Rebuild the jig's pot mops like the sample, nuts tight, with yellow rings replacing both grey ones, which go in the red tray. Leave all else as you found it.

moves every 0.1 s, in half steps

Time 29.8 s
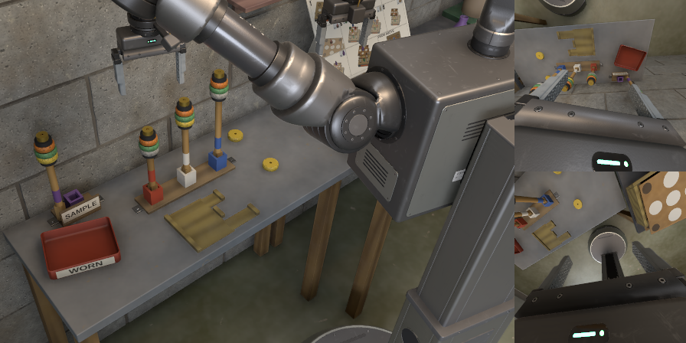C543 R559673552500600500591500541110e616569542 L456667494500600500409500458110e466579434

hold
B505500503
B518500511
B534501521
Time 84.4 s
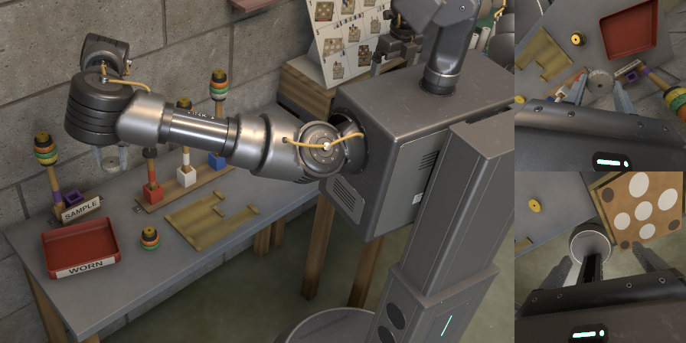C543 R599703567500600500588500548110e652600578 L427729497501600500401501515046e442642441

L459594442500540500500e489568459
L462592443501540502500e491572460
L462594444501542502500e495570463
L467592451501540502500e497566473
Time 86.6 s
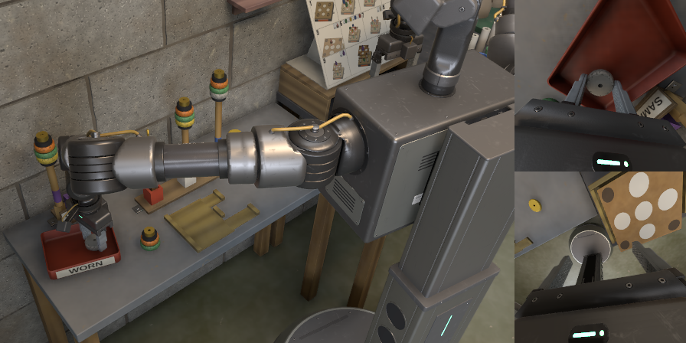C543 R599703567500600500588500548110e652600578 L415778482500600500421500561046e439671439

L500512500500500500513
L500508500
hold
hold
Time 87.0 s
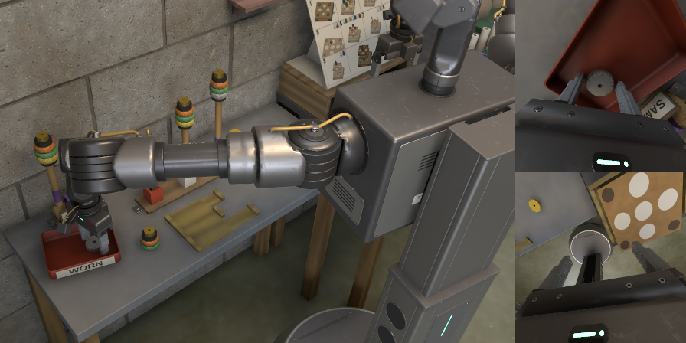C543 R599703567500600500588500548110e652600578 L415779482500600500421500561059e439672440

hold
hold
L500488500
L500474500
L501448502
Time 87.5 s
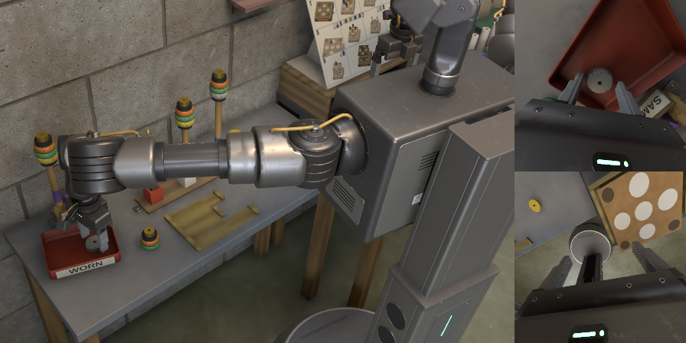C543 R598703567500600500588500548110e652600578 L415776482500600500421500561059e439671439

L507426501500500500511
L521410504
L539408509
L566424515
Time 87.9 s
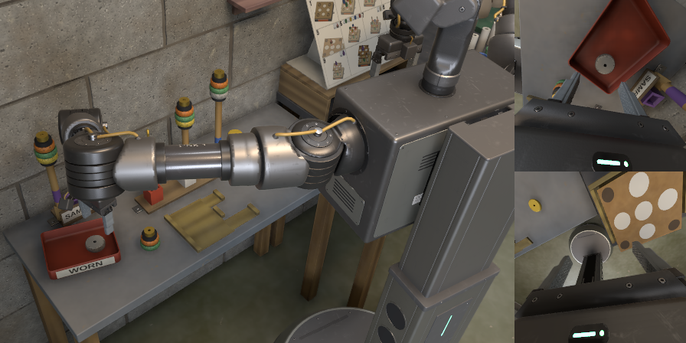C543 R599703567500600500588500548110e652600578 L420759484500600501421500561070e440666432

L590448521
L608472527
L615490528
L619500526e495492528
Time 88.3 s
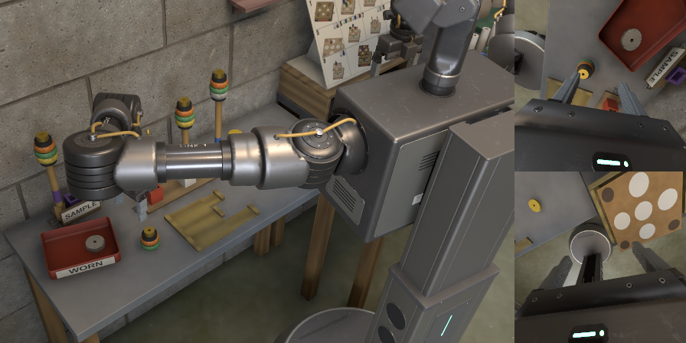C543 R599703567500600500588500548110e652600578 L441753489500600500421500561070e440664431

L620502528
L620500528
L620500528
L619502533
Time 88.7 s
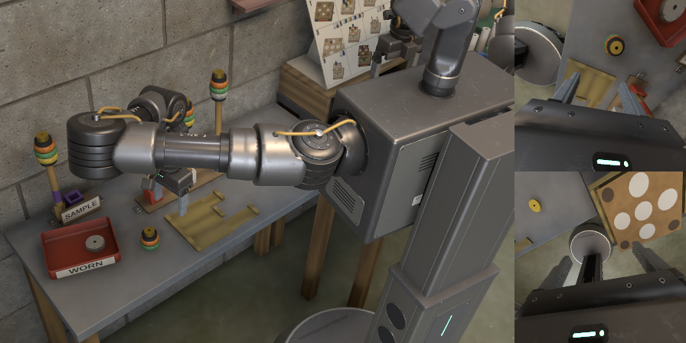C543 R599703567500600500588500548110e652600577 L464753494499600500421500561070e439663442

L619502537
L616502545e508490632
L609500555e524486649
L602500567e539472658
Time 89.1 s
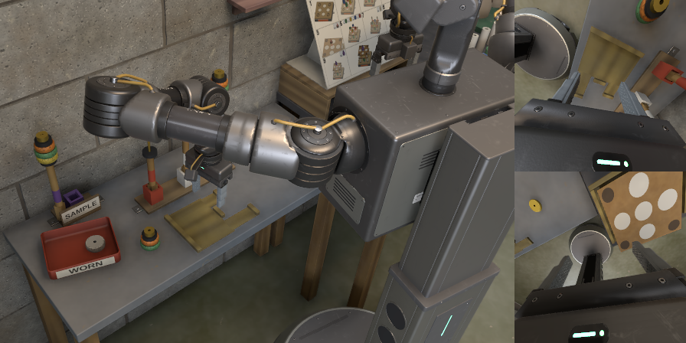C543 R599703567500600500588500548110e651599578 L486754504500600500421500561070e441661468

L593502577e552478652
L581498589e557482634
L575500596e561494619
L564498601502500499500e562498602
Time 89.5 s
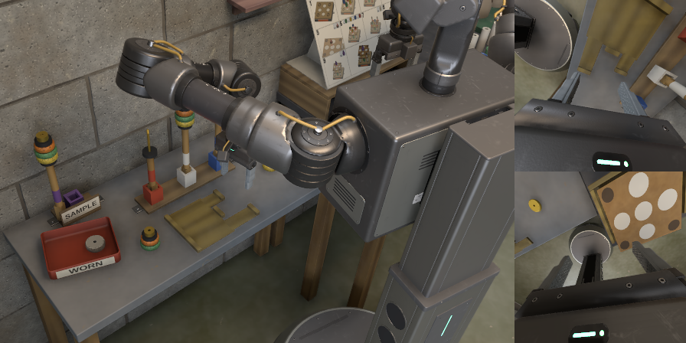C543 R599703567500600500588500548110e652599578 L503753522500600499421500561070e452657496

L560500602e562500591
L558500606e562498582
L558500606
L558500608
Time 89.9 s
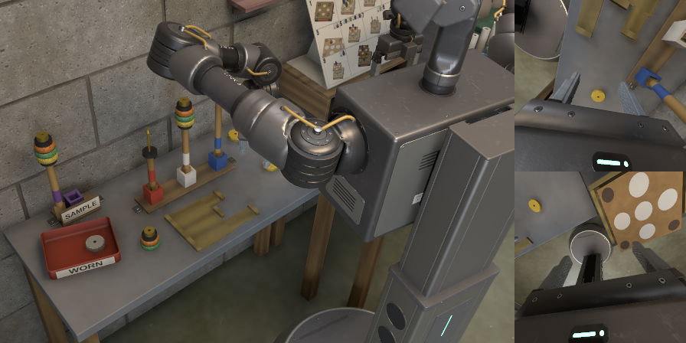C543 R599703567500600500588500548110e652599578 L514754543500600500421500561070e465657514

L557502604
L553514595
L545530583
L530550559e555534539
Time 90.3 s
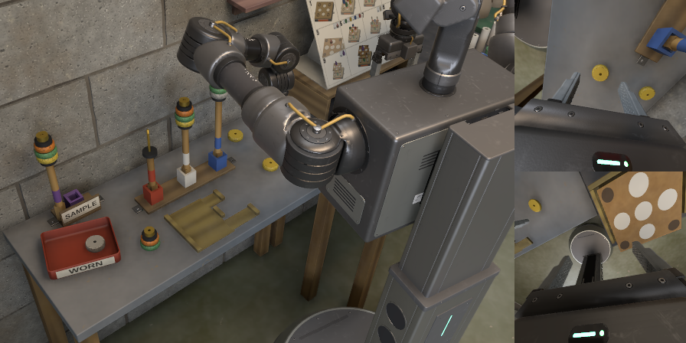C543 R599703567500600500588500548110e652599578 L524757561500600500421500561070e480661526

L519564538
L508556518
L502538505e504542505
L498518501e497524499
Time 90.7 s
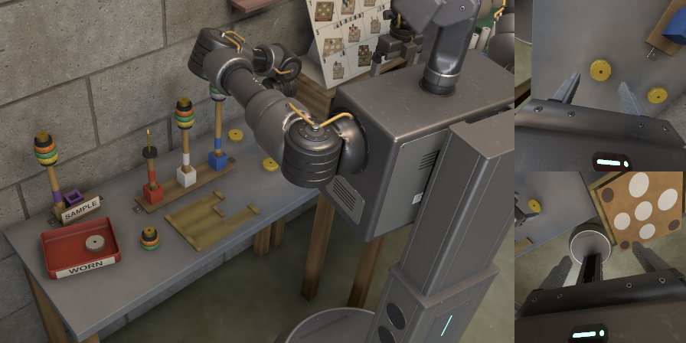C543 R599703567500600500588500548110e652599578 L526767565500600500421500561070e485669530

hold
hold
hold
L500506500
L500516500
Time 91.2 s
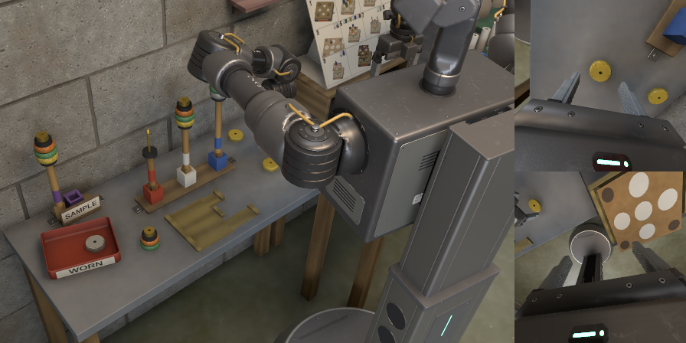C543 R599703567500600500588500548110e652600578 L526768565500600500421500561070e485670530

L499532498
L499542498
L499544498
L500540500
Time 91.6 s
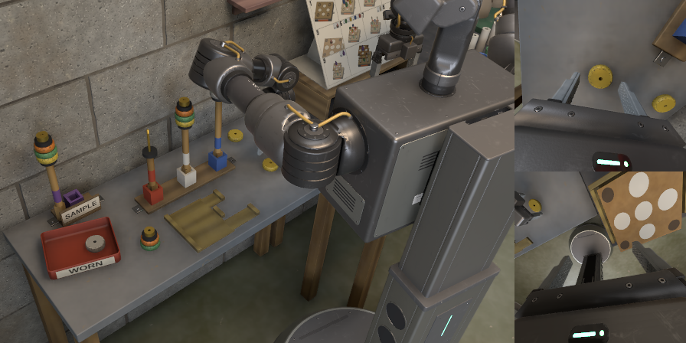C543 R599703567500600500588500548110e652600578 L526775565500600500421500561070e486676530

L500530500
L500522500
L500510500
hold
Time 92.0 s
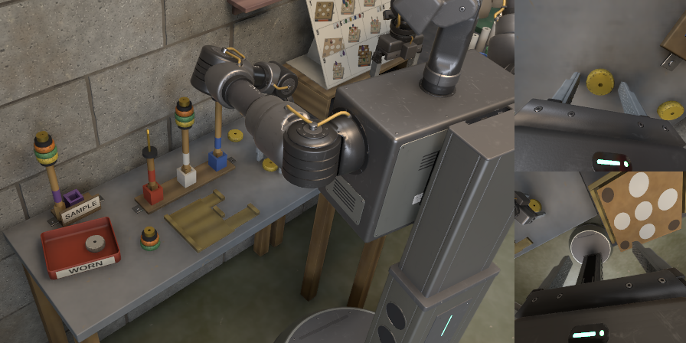C543 R599703567500600500588500548110e652600578 L526780565500600500421500562070e487679530

hold
L500500500500500500471
hold
hold
hold
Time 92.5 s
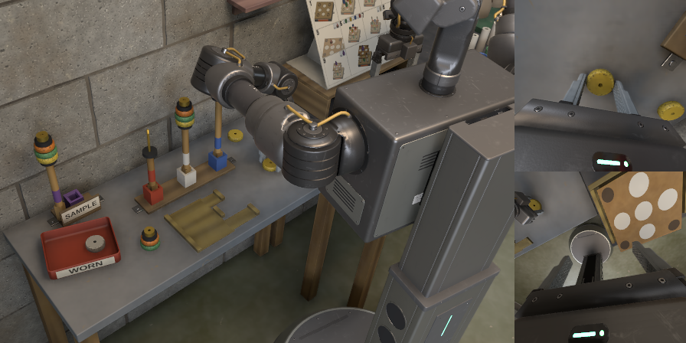C543 R599703567500600500588500548110e652600578 L526780565500600500421500562047e487679530

hold
hold
hold
L500498500500500500493
L500498500500500500504
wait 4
L500490500500496500500
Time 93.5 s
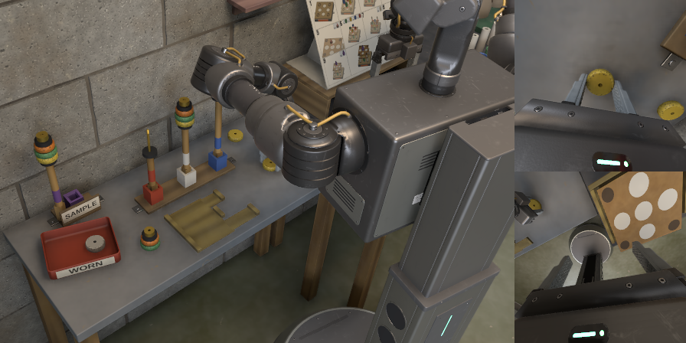C543 R599703567500600500588500548110e652600578 L526780565500600500421500561046e487679530

L500478500500494500500
L499454498500488500500
L498434496500482500500
L494408492500476500500e480436494
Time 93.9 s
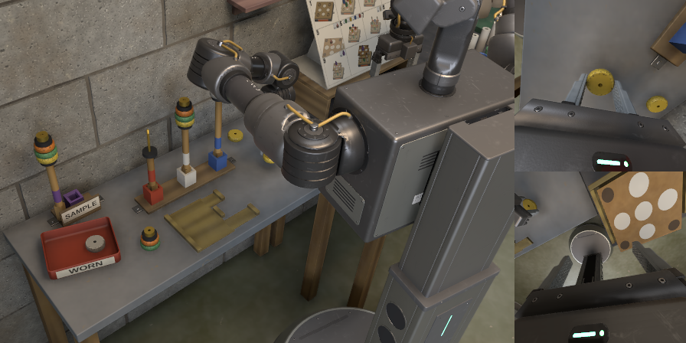C543 R599703567500600500588500548110e652600578 L526770564500600500415500553046e484674530

Re497498499 L487396481500470500500e474422485
L477394467500468500500e467406475
L467402451498466501500e458414464
L458414433497466499500e446414447
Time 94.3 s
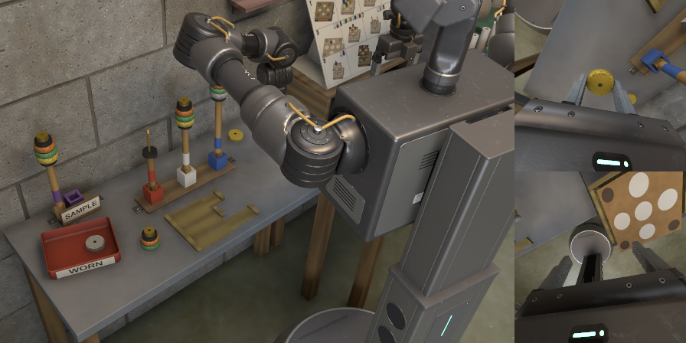C543 R599703567500600500588500548110e652599578 L521749557500600501406499533046e478657525

L451426423497466499500e444420437
L445434419499468498500e439430426
L443438416500470500500
L442442414498470501500
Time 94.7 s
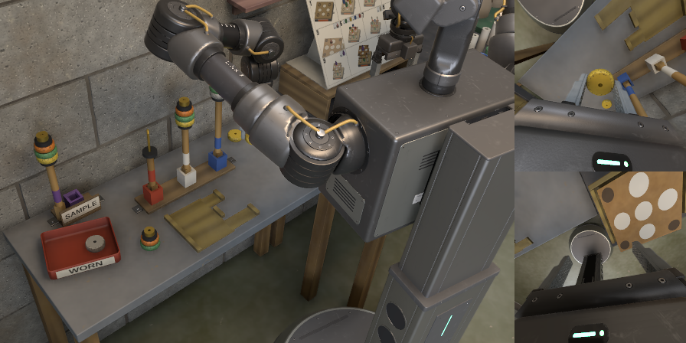C543 R599703567500600500588500548110e652599578 L510736541500600501401500512046e466644511

L442442414498470501500
L443438416497468499500e453438398
L443440416497468499500e459438391
L438440418498468501500e462448384
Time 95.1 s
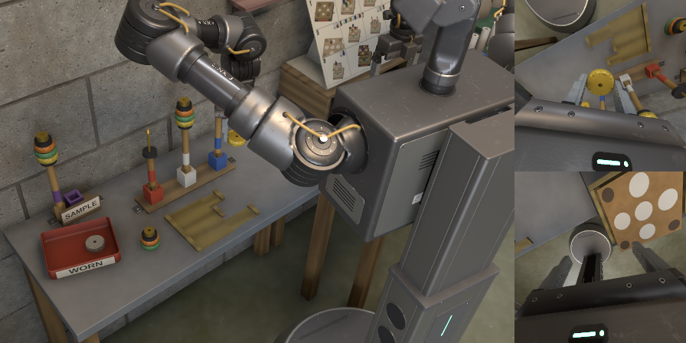C543 R599703567500600499588500548110e652599578 L498724524500600500401500490046e456633491

L432444425500466500500e464466378
L417448440500464500500e472466377
L405454459497462499500e479478389
L393464481498462501500e483496411
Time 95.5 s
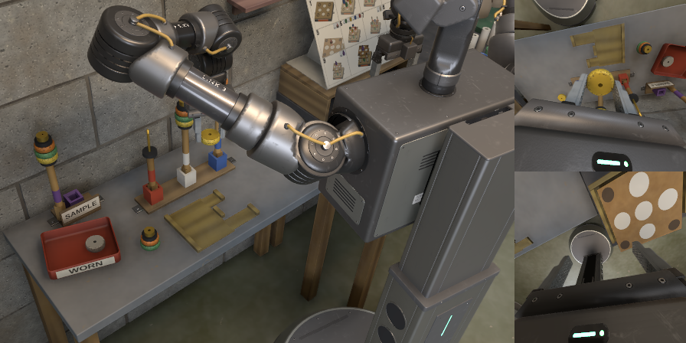C543 R599703567500600500588500548110e652599578 L481714513501600500406501465046e449627466

L390476503498462501500e486510443
L389486525498464501500e490512476
L388494538501466502500e496510502
L395500544501470502500
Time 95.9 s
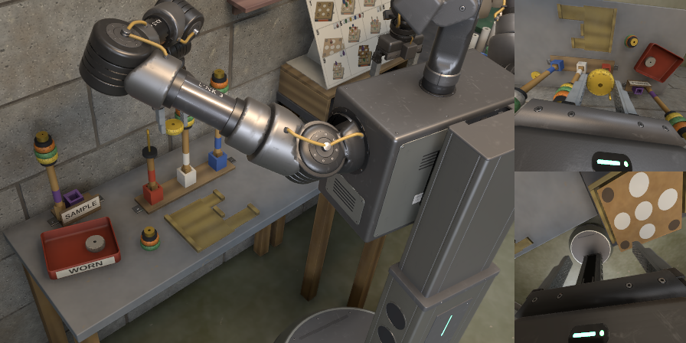C543 R599703567500600500588500548110e652599578 L460711518501600500418501443046e447629459

L409502540501476502500
L427510532499480503500
L449520523499486503500
L470526516501492502500
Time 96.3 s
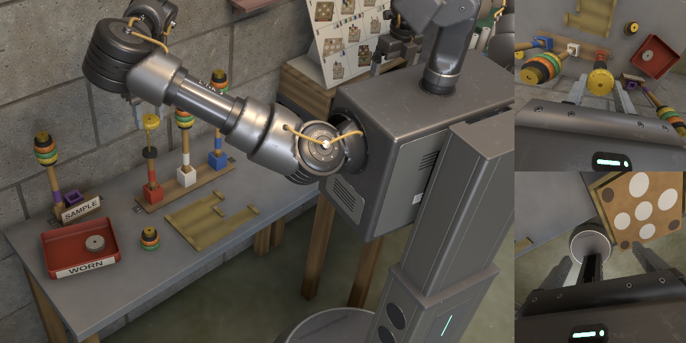C543 R599703567500600500588500548110e652599578 L446714524500600499425500433046e447631464

L486524508
L496516502
L500506500
hold
hold
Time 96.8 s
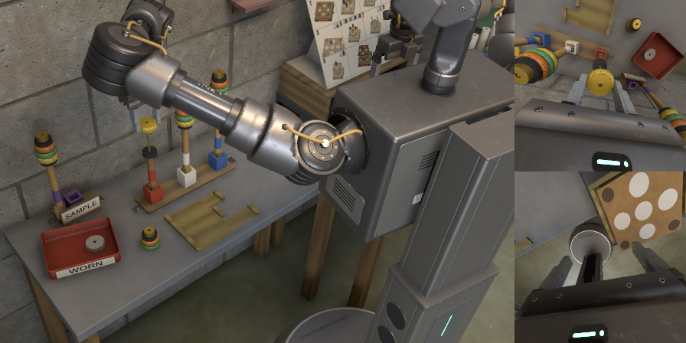C543 R599703567500600500588500548110e652599578 L445716524500600500426500433046e446633465

hold
hold
L500504500
L500508500
L500512500
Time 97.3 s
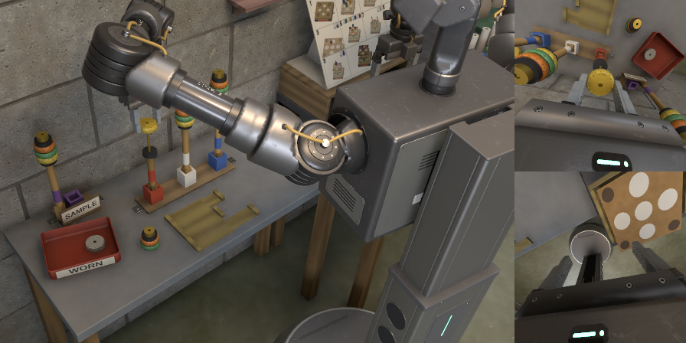C543 R599703567500600500588500548110e652599578 L445717524500600500426500433046e446633465

L500512500
L502512499
L502512499
L500512500
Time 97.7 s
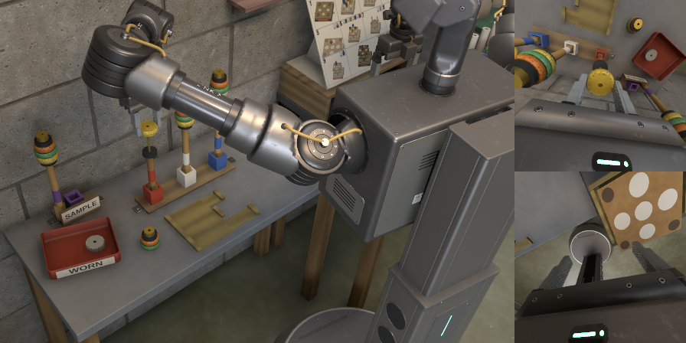C543 R599703567500600500588500548110e652599578 L446720524500600500426500433046e446635465

L500512500
L500512500
L500510500
L500506500
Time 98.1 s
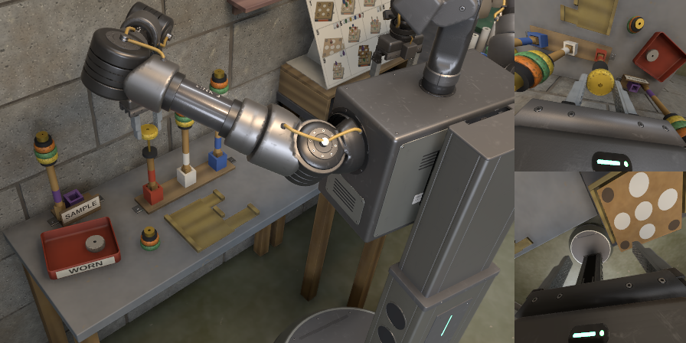C543 R599703567500600500588500548110e652599578 L445722524500600500426500433046e445636465

hold
hold
hold
L500510500
L500522500
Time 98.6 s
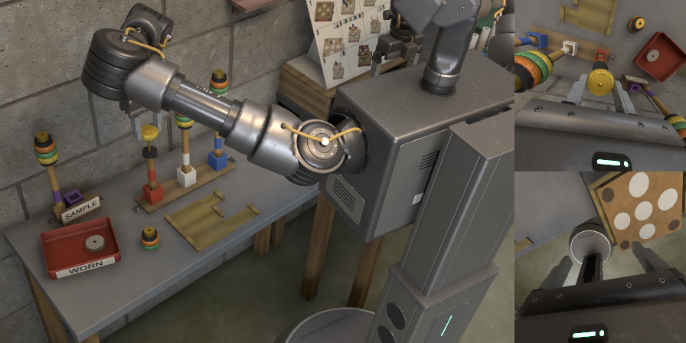C543 R599703567500600500588500548110e652599578 L445723524500600500426500433046e445637466

L500534500e497512508
L500540500e497514508
L502542499
L502538499
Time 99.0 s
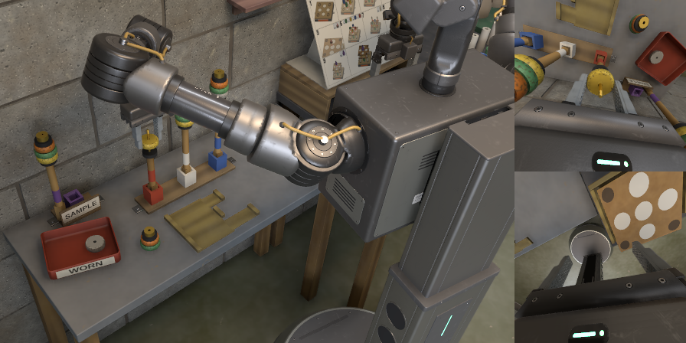C543 R599703567500600500588500548110e652599578 L445731524500600500426500433046e444640467

L500528500
L500518500500500500513
L500510500
hold
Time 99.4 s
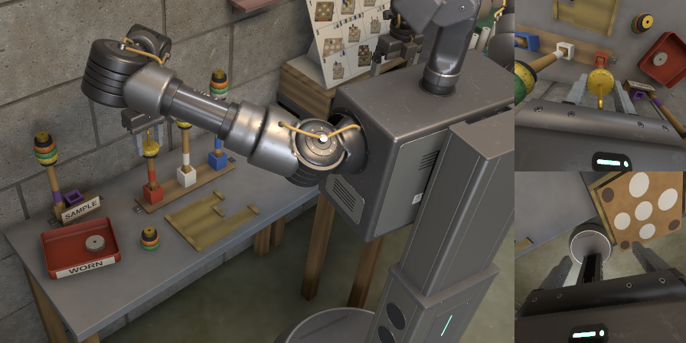C543 R599703567500600500588500548110e652599578 L445735524500600500426500433052e444642468

hold
hold
hold
L500488500
L500474500
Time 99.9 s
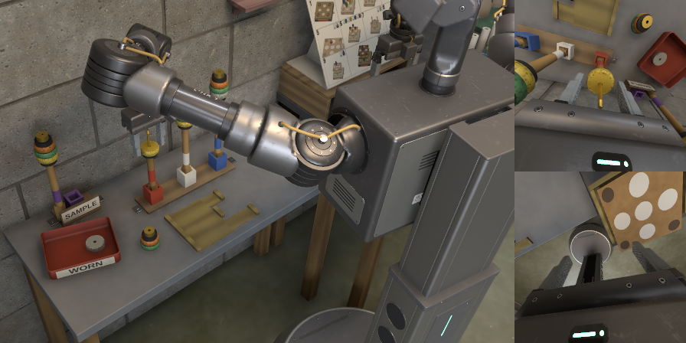C543 R599703567500600500588500548110e652599578 L445734524500600500426500433059e444642468

L500450500
L502432499
L500420500e513454490
L501422497500500500513
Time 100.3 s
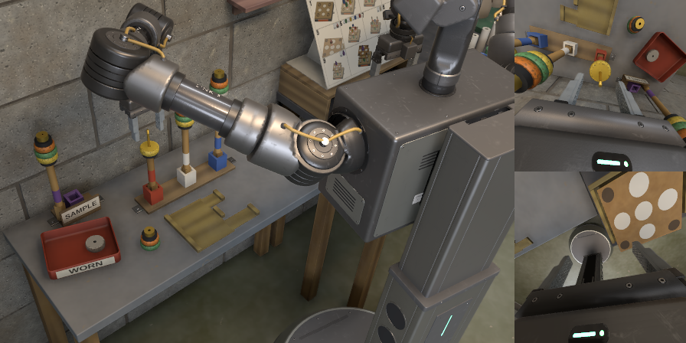C543 R599703567500600500588500548110e652599578 L445720524500600500426500433059e445636465

L501432488
L503450472
L502476445
L503500422
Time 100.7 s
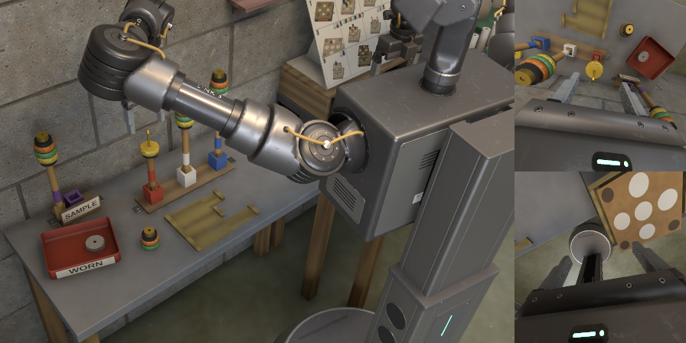C543 R599703567500600499588500548110e652599578 L446712517500600500426500433072e446631459

L505528408
L506552405e484544415
L506576419e486552429
L507594436e487558447
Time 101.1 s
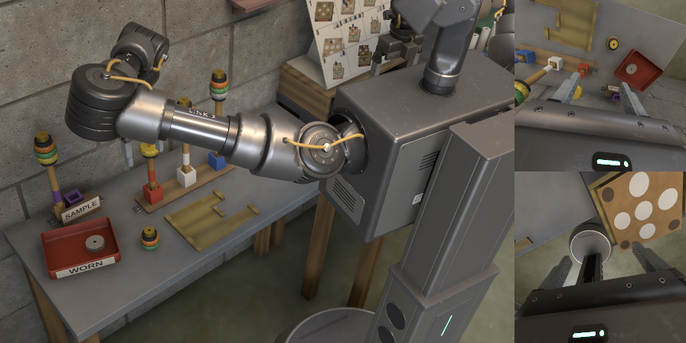C543 R599703567500600500588500548110e652599578 L447723500500600501426500433072e443640442

L506608445e488564464
L505610452
L504610455e492568471
L504608459e494572476
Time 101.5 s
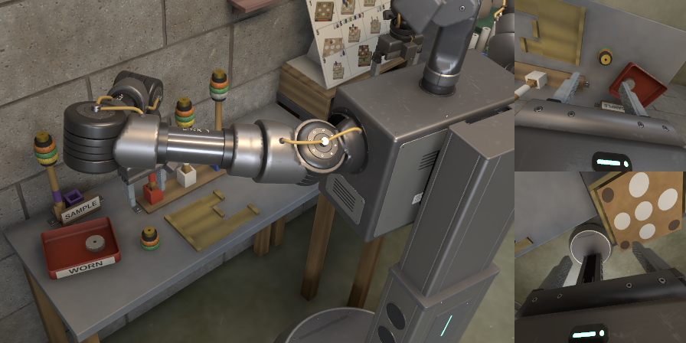C543 R599703567500600500588500548110e652599578 L448746490500600500426500433072e441652435

L502600469e495564485
L500586480e497558493
L500562491e498540501
L501540497e498526501
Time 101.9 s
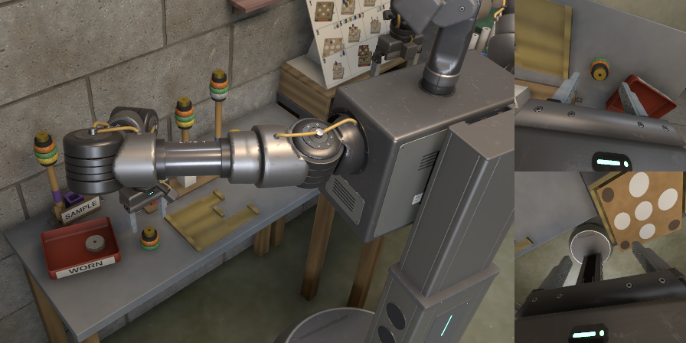C543 R598703567500600500588500548110e652599578 L448761486500600500426500433072e440664433

L501516502
L502506499
hold
hold
L500506500
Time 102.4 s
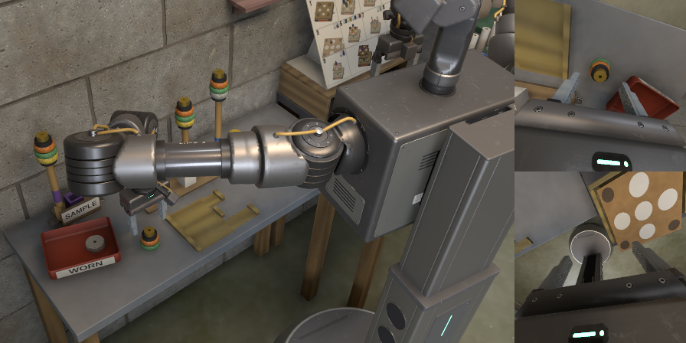C543 R599703567500600500588500548110e652599578 L448763486500600500426500433072e440665433

L500514500
L502522499
Re500500500 L502528499e500520504
L502526499e501522502
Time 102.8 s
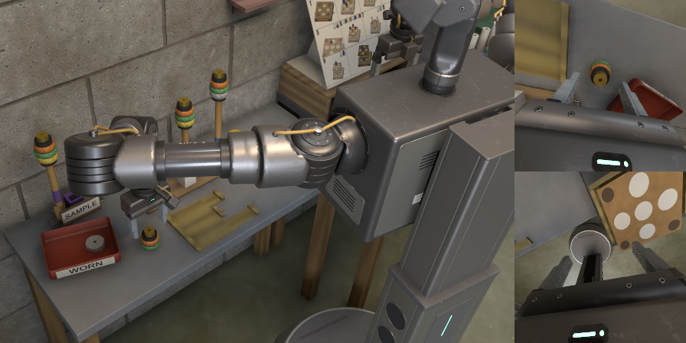C543 R599703567500600500588500548110e652599578 L448767486500600500426500433072e440667434

L501520497e500514500
hold
hold
hold
L500500500500500500460
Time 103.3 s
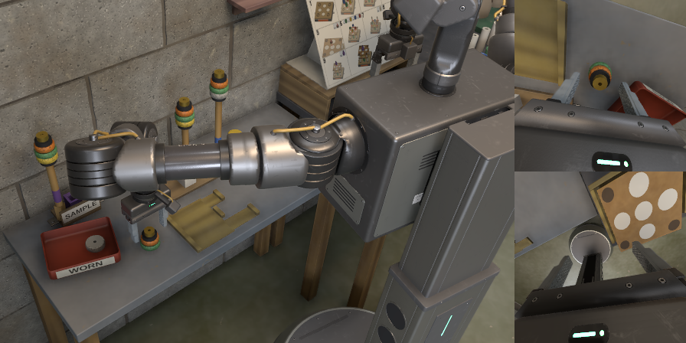C543 R599703567500600500588500548110e652599578 L448769486500600500426500433072e440669434

L500500500500500500460
L500500500500500500460
L500500500500500500460
L500500500500500500460
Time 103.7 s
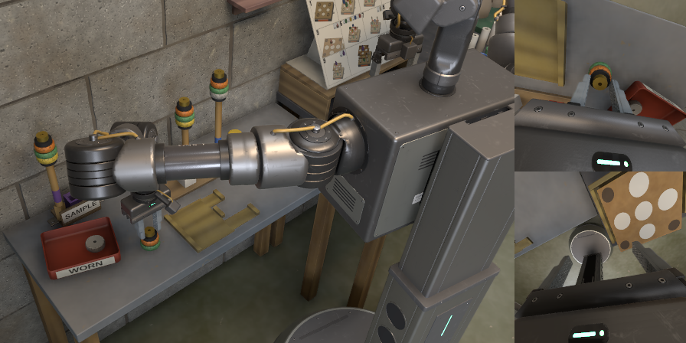C543 R599703567500600500588500548110e652599578 L448770486500600500426500433032e440669434

L500500500500500500468
hold
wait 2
L501498502
L499498503
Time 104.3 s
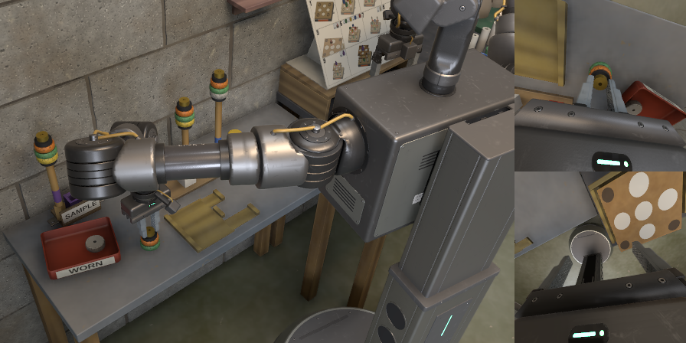C543 R599703567500600500588500548110e652599578 L448769486500600500426500433024e440669435

hold
hold
L500500500
L500502500500500500537
hold
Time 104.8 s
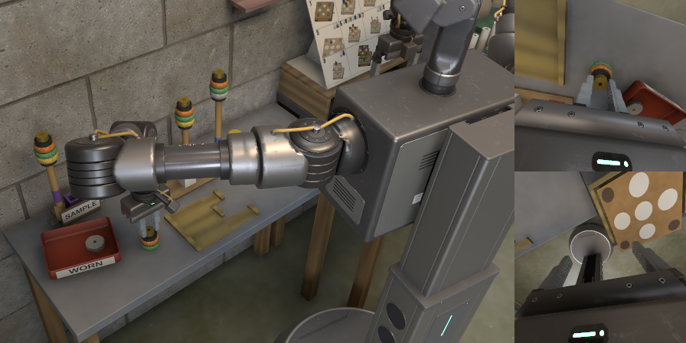C543 R599703567500600500588500548110e652599578 L448770486500600500426500433033e440669435

hold
hold
hold
hold
L500504500
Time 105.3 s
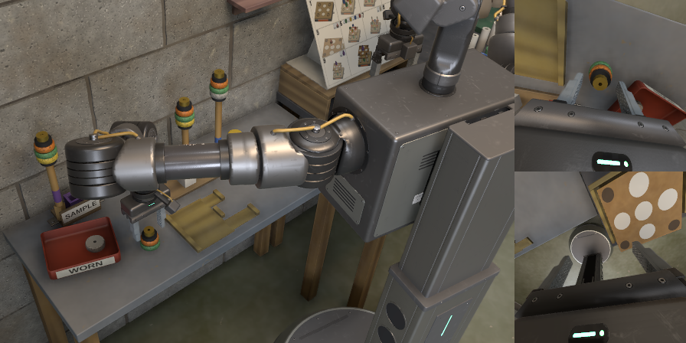C543 R599703567500600500588500548110e652599578 L448770486500600500426500433061e440669435

L500514500
L500528500
L500542500
L502544499
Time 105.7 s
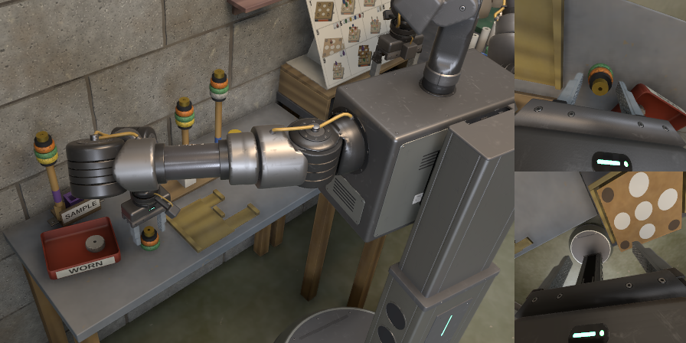C543 R599703567500600500588500548110e652599578 L448775486500600500426500433061e439671437

L502536499
L500522500
hold
hold
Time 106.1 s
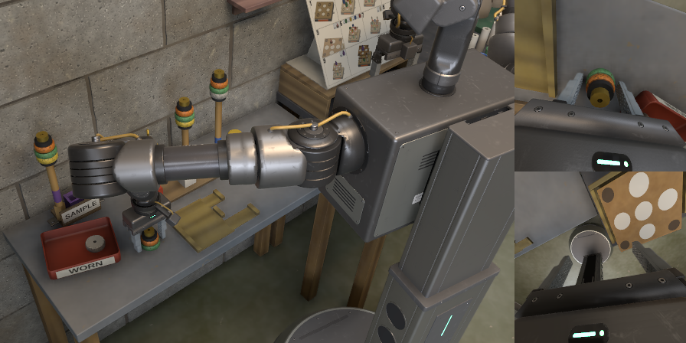C543 R599703567500600500588500548110e652599578 L448780486500600500426500433061e439673438

hold
L500500500500500500482
hold
hold
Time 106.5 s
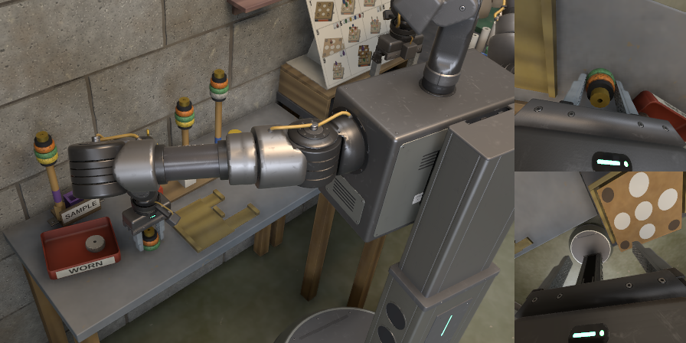C543 R599703567500600500588500548110e652599578 L448780486500600500426500433049e439673438

hold
hold
L502500499500500500492
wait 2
L500500500
L500498500
L500490500
L500476500
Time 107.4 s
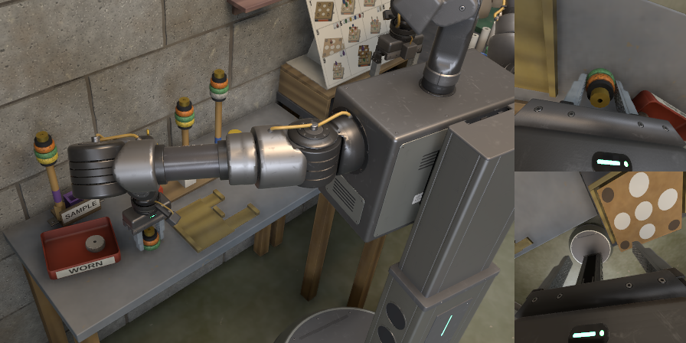C543 R599703567500600500588500548110e652599578 L448779486500600500426500433049e439673438

L500456500
L499438503
L499428503
L499426503
